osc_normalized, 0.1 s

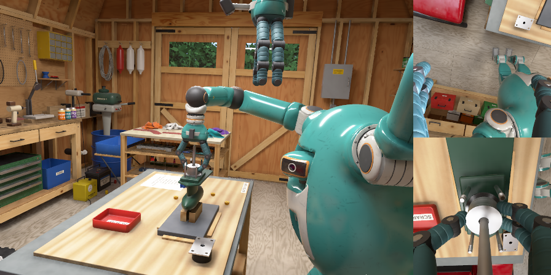R 453 -123 213, 1 1 -100, -98 20 -1, 36, tips 0 -26 145, 12 26 146, -12 28 146. L 305 316 504, 0 0 -100, 0 -100 0, 126, tips 0 75 145, 12 -74 147, -12 -74 147. Base. Camera 384 862 485, 3 -98 -17, -100 -4 5

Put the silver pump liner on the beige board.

[0.000, 0.000, 0.044, 0.000, 0.000, 0.000, 0.67, 0.000, 0.006, -0.006, 0.000, -0.007, -0.006, 0.000, -0.007, 0.000, 0.000, 0.000, 0.000, 0.000, 0.000, 0.000, -1.00, 0.000, 0.000, 0.000, 0.000, 0.000, 0.000, 0.000, 0.000, 0.000, 0.000, 0.000, 0.000]
